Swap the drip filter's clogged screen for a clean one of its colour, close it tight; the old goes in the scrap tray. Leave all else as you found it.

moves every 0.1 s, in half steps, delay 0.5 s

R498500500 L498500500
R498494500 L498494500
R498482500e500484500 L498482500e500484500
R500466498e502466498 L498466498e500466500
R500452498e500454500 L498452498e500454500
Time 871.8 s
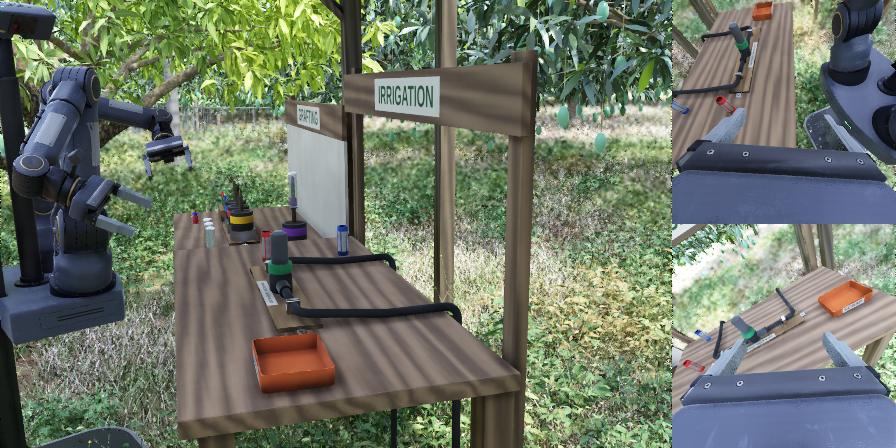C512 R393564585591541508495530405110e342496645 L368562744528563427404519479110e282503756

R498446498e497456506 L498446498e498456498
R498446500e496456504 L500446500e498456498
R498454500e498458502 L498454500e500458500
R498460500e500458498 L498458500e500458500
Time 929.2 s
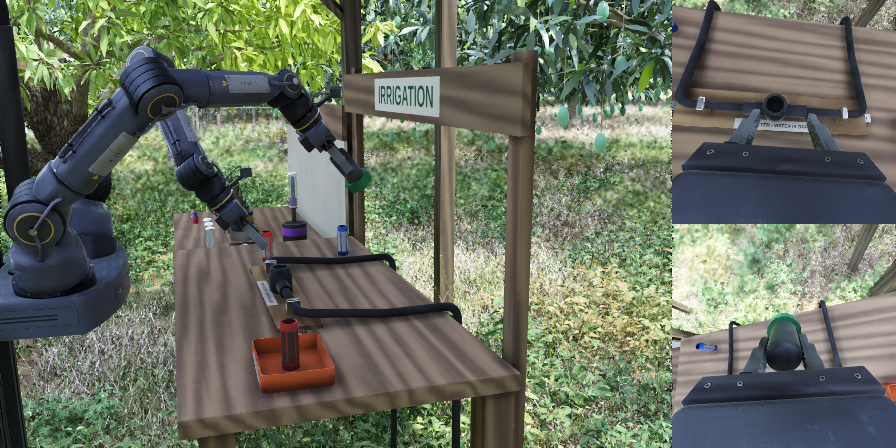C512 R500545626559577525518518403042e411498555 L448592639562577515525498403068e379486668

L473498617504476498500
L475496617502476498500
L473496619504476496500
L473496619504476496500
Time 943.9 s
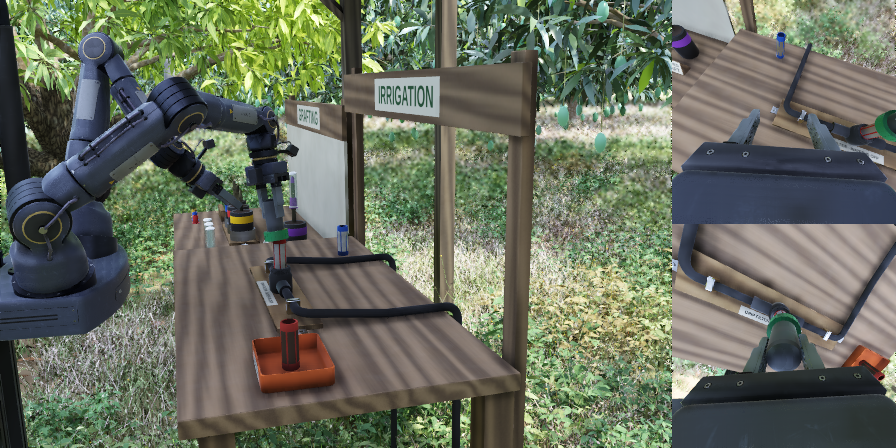C512 R455578644512599488570483431042e417507579 L424577688564567538551500414068e343476688

R503508494
R503506494
R503508494
R504508496
R502508496502500504500
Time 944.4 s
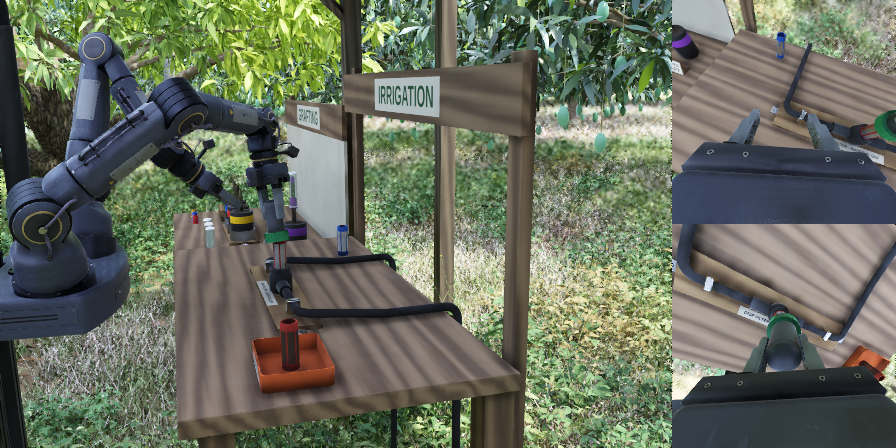C512 R455578643512599488570483431042e417507579 L424577688564567538551500414068e343476688

R500506496507500507500
R500504498507500505500e513512487
hold
hold
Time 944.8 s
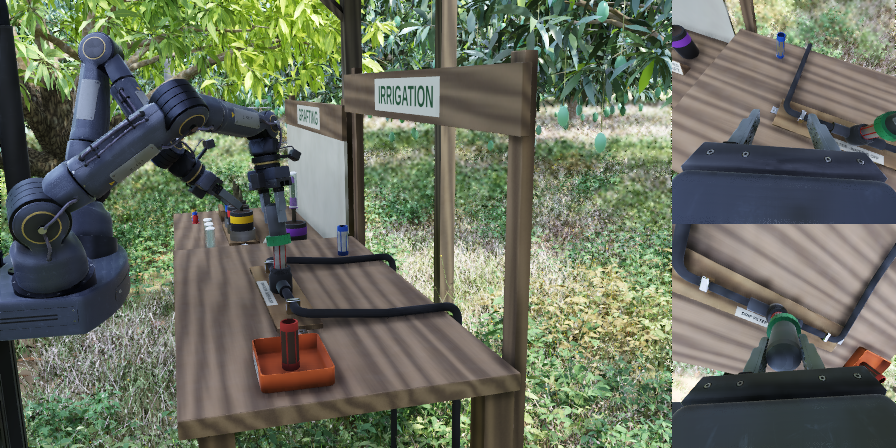C512 R456580642512599488570483431042e417508579 L424577688564567538551500414068e343476688

R498498498
hold
R500504496505500506500
R500512496511500511500
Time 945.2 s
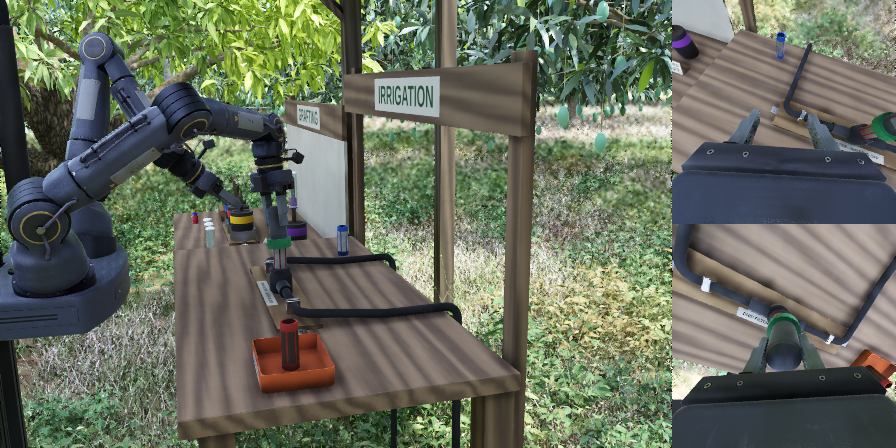C512 R457582642509599492571488430042e419510577 L424577688564567538551500414068e343476688

R502530496511500513500
R500544496511500511500
R498550498507500507500
R496548498
R496536498
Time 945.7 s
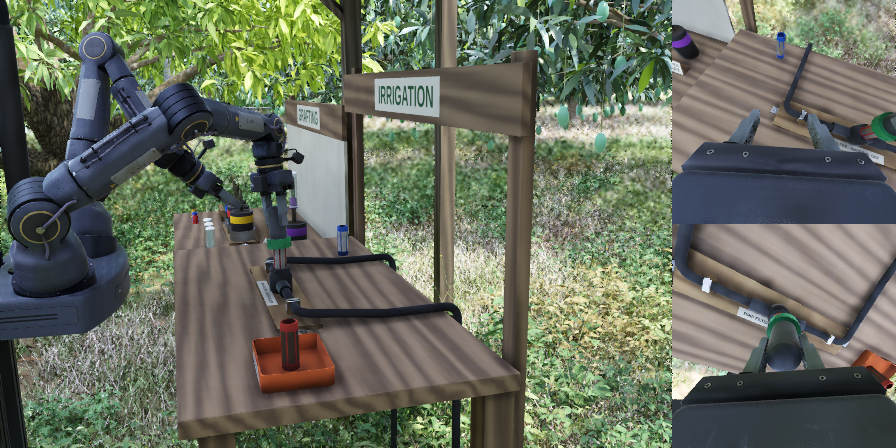C512 R457582642508599493571489430042e420510576 L424577688564567538551500414068e344476687

R498524498
R500512498
hold
hold
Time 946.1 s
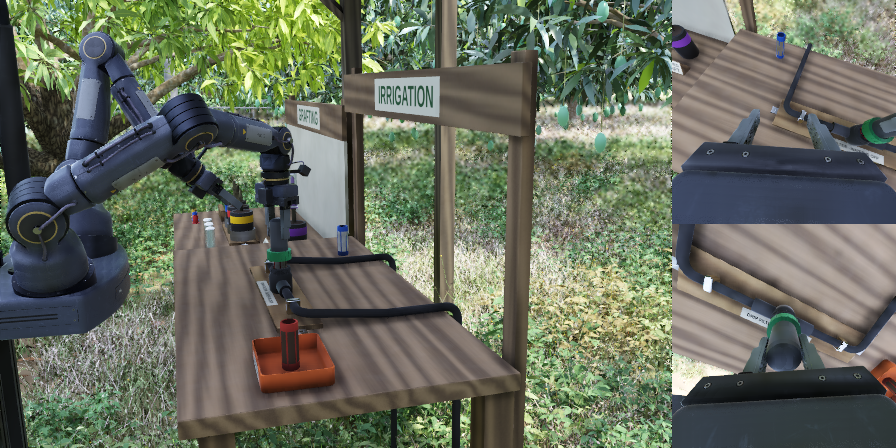C512 R457591642500600500571500430042e423515573 L424577688564567538551500414068e344476687

R498498498
hold
hold
R498500498500500500525
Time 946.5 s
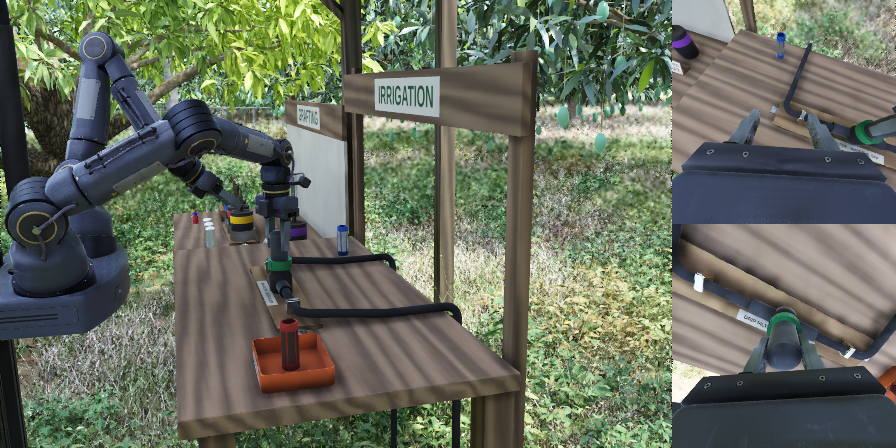C512 R457597642499600500571500430042e424518573 L424577688564567538551500414068e344476687

hold
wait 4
R498504498500496498500
R498518498500490498500
R498532498500484500500
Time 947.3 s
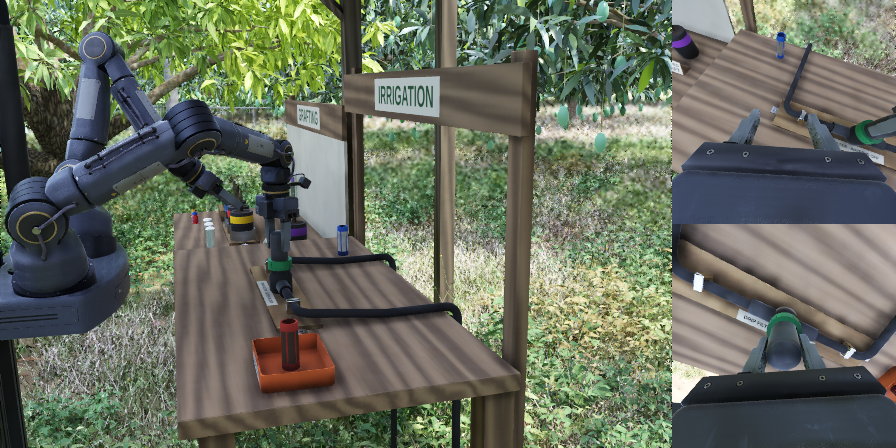C512 R457597641499600500571500430051e424518573 L424577688564567538551500414068e344476687

R500538500502482500500
R500530500502484500460
R498514498500488500460
R496502498500492500460
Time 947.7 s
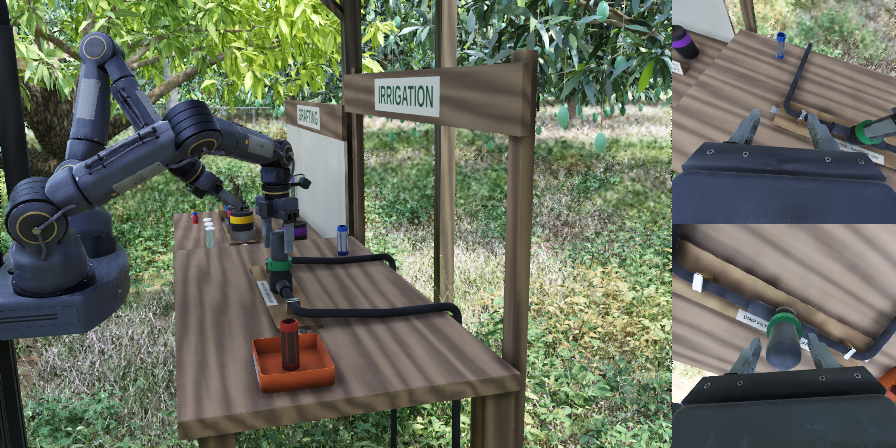C512 R457597641500600500572500431067e424518573 L424577688564567538551500414068e344476687

hold
R500498498500498500460
R498498500500498500490
R498498500500500500490
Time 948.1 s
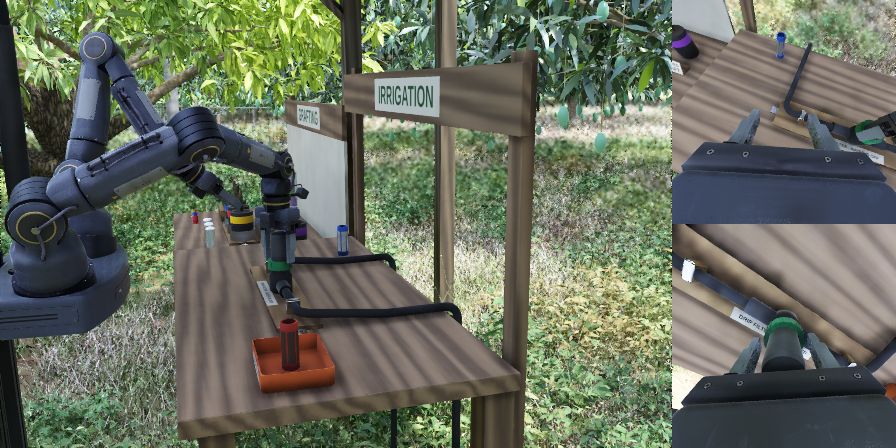C512 R457604641500600500579500439067e426521573 L424577688564567538551500414068e344476687

R498498500500500500490
hold
hold
hold
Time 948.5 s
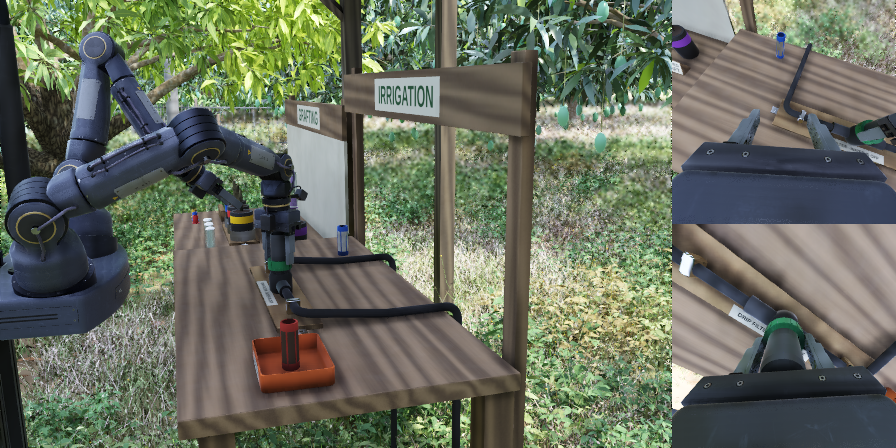C512 R457605641500600500582500442058e426522573 L424577688564567538551500414068e344476687

hold
R498498500500548500500
R498500500500598500500
R498500500500622500500
R498500500500620500500e491488511
R498500498500620500500
R500500498500624500500
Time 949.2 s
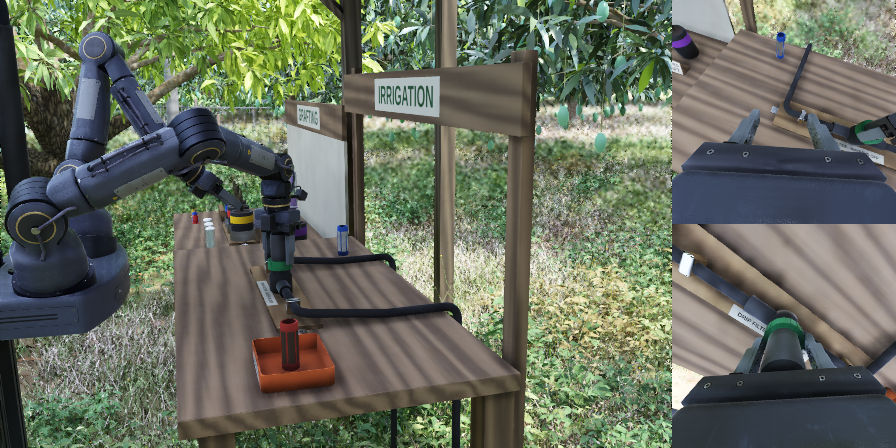C512 R457605641500600500580500441058e426522573 L424577688564567538551500414068e344476687

R500500496500622500500
R500500496500622498500
R497500494500624498500
R497500494500624500500
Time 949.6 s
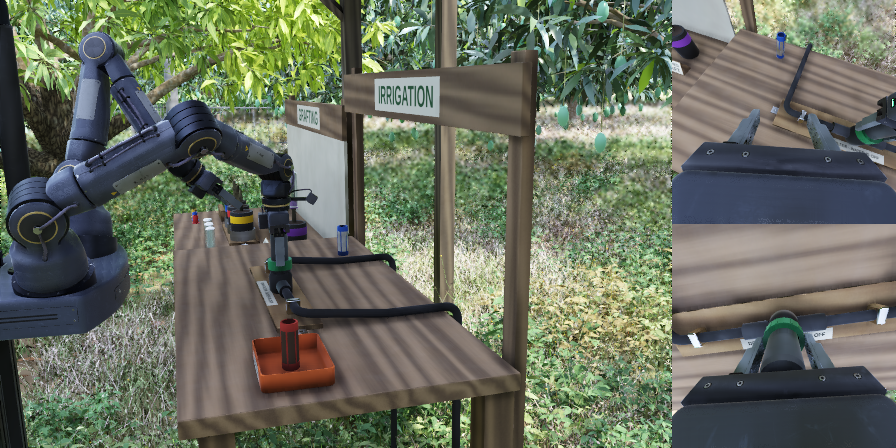C512 R457605642500600500509500400058e424518576 L424577688564567538551500414068e344476687

R497500494500622500500
R497500492498624500500
R495500492498622500500
R495500492498622500500
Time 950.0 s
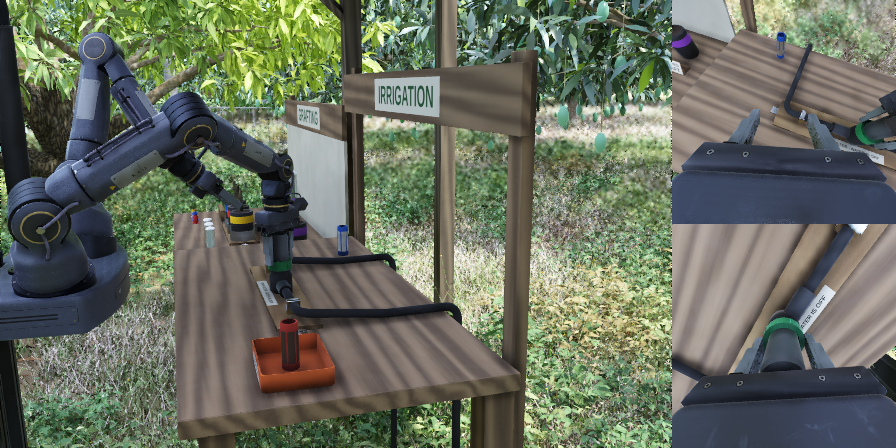C512 R457605642500600500429500430058e421514580 L424577688564567538551500414068e343476688

R493500493498624502500
R493500493498624502500
R491500493498620502500
R491500493498622502500
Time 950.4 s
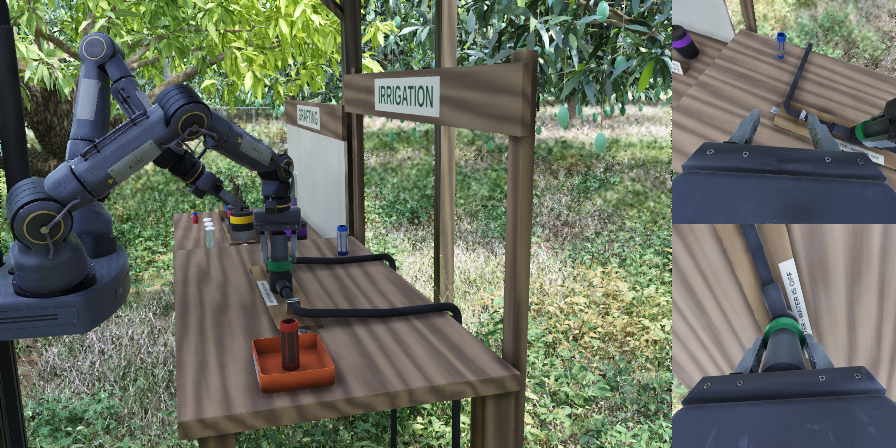C512 R458605642500600501400500509058e418510584 L424577688564567538551500414068e343476688

R491500495500622502500e484494522
R489500495500622502500
R489500495500620504500
R490500497500622504500
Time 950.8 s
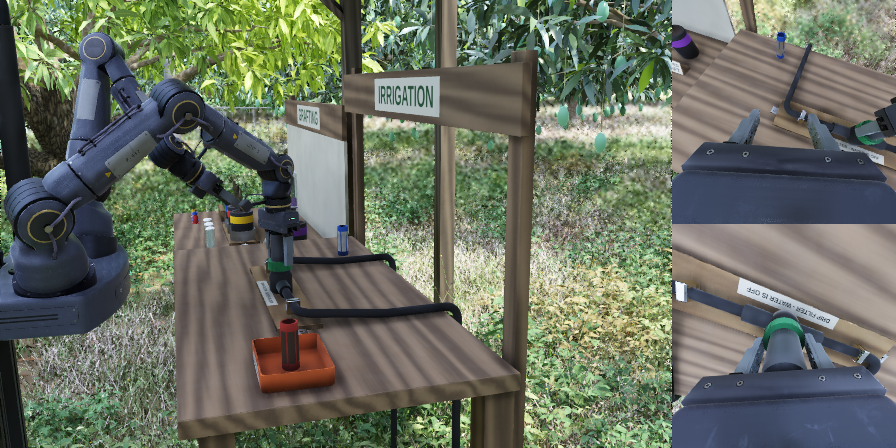C512 R458605642501600501444500583058e413507589 L424577688564567538551500414068e343476688

R492500497500620502500
R492500499500622502500
R492500499500620502500
R492500499500620500500
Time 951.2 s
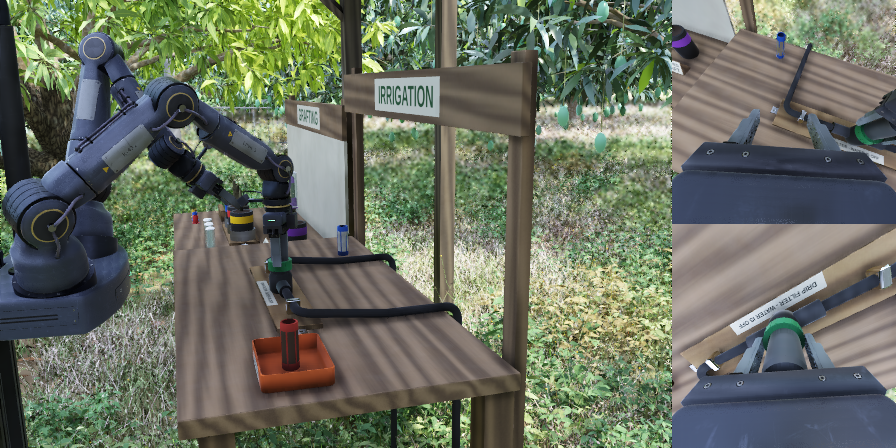C512 R458605642501600500527500596058e409505595 L424577688564567538551500414068e343476688

R494500499500620500500
R494500501500622500500
R494500501500624500500
R496500498500614500510
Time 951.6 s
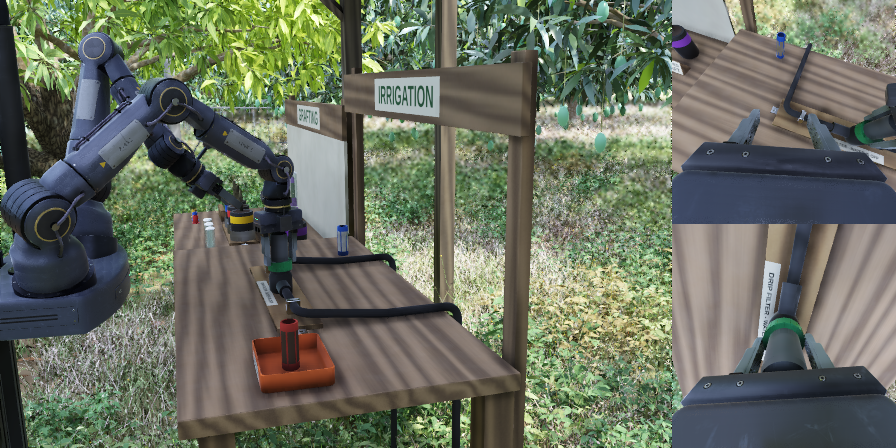C512 R458605641500600500591500540058e405504601 L424577688564567538551500414068e343476688

R496500498500576500500e481510530
R498500498500538500500
hold
hold
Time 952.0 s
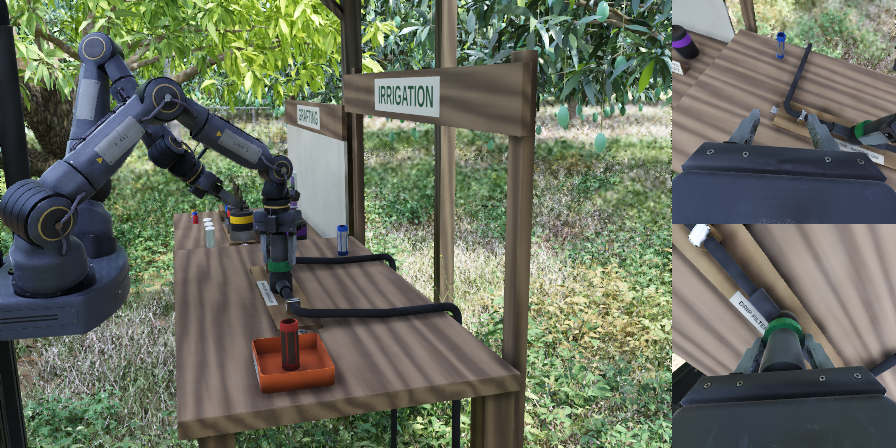C512 R457606641500600500590500456058e400505608 L424577688564567538551500414068e343476688

R498498498
hold
hold
hold
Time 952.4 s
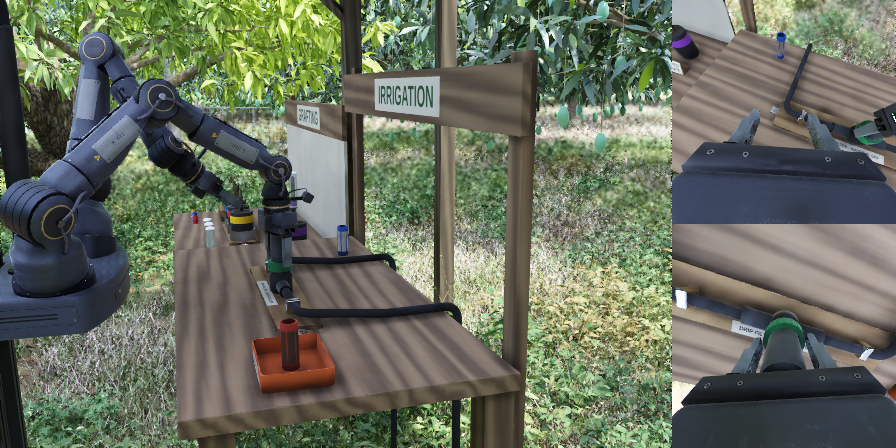C512 R457606642500600500560500420068e396506614 L424577688564567538551500414068e343476687

R500498498500452500500
R500498498500402500500
R500498498502378500500
R498498498502376500500
R498496496500378500500
R498498498500380500500
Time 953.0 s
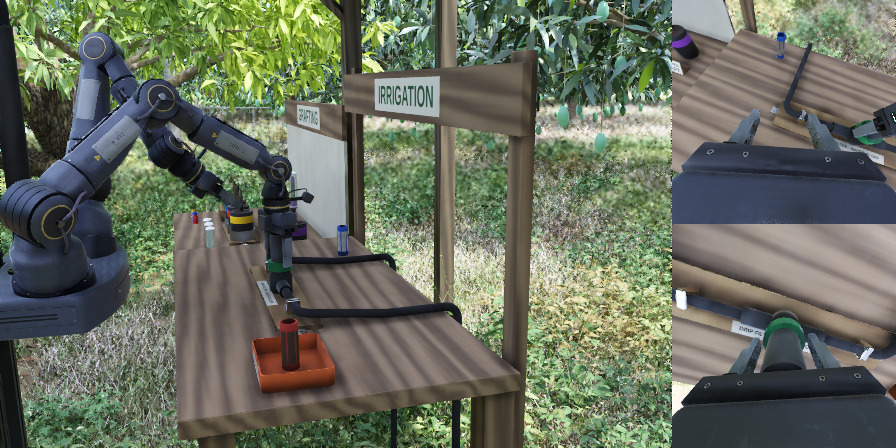C512 R457606642500600500562500422068e396507614 L424577688564567538551500414068e344476688

R500498498500380500500
R500498498500378500500
R498498498500380500500
R498498498500376500500
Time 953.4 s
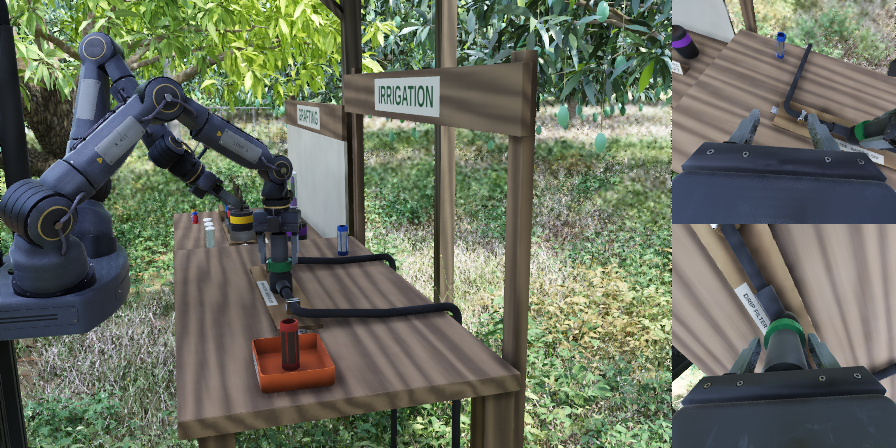C512 R457606641500600500600500496068e400505608 L424577688564567538551500414068e344476688

R498498498500380500500
R498498498500378500500
R498498498500380500500
R498498498500376500500
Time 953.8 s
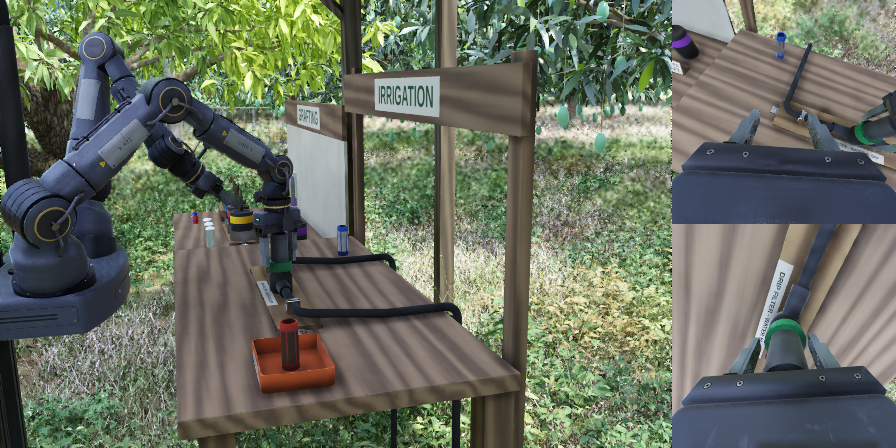C512 R457605641500600500568500574068e404504601 L424577688564567538551500414068e343476688

R498498498500378500500
R498498498500378500500
R498498498500380500500
R498498500500376500500
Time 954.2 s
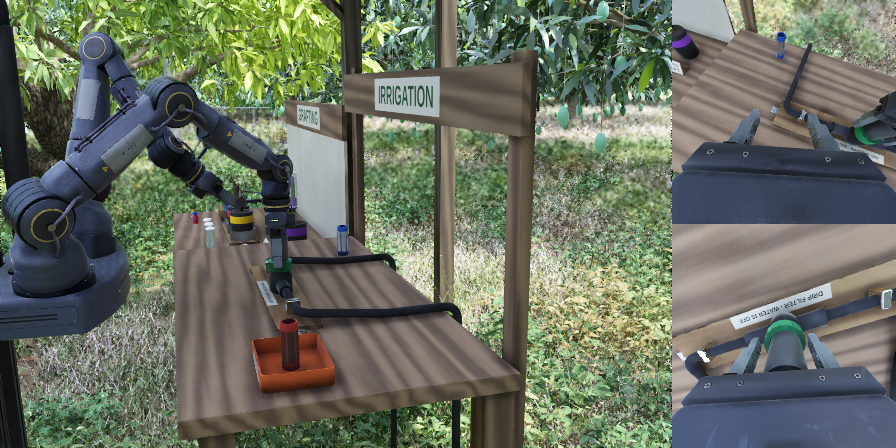C512 R457605641500600500487500599068e409505595 L424577688564567538551500414068e343476688

R498498498500380500500
R498498498500378500500
R500500498500378500500
R498500500500378500500
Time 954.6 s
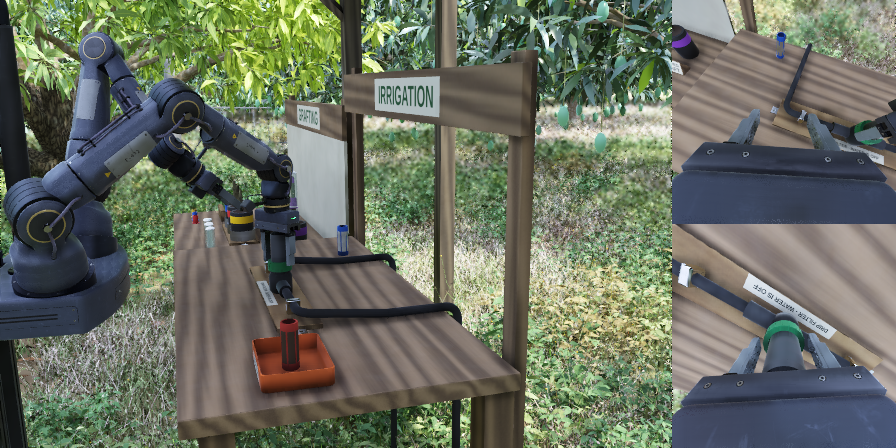C512 R457605641500600500415500553068e413507589 L424577688564567538551500414068e343476687

R498498500500376500500
R498498498500378500500
R500498498500380500500
R500498498500378500500
